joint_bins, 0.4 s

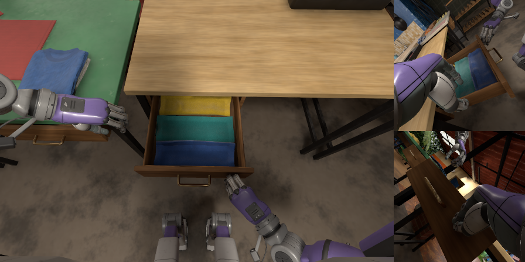R joints 0 49 -57 104 -129 -47 123, 223 -102 718, 73 25 -64, 39 62 68, 0, tips 14 40 124, 22 49 125, 4 50 125, -11 43 118. L joints 98 86 -102 122 120 -37 -74, 340 227 862, 7 -14 -99, -15 98 -15, 34, tips 15 -23 124, 21 -71 125, 4 -71 125, -12 -72 122. Torso joints 427. Base. Head 0 66. Camera 146 1 1286, 41 0 -91, 0 -100 0

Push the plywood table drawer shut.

138 128 131 128 133 137 132 0 128 128 128 128 128 128 128 128 128 128 128 128 128 128 128 128 128 128 128 90 128 128 128 128 128 128 128 128 128 128 128 128 128 128 128 128 128 128
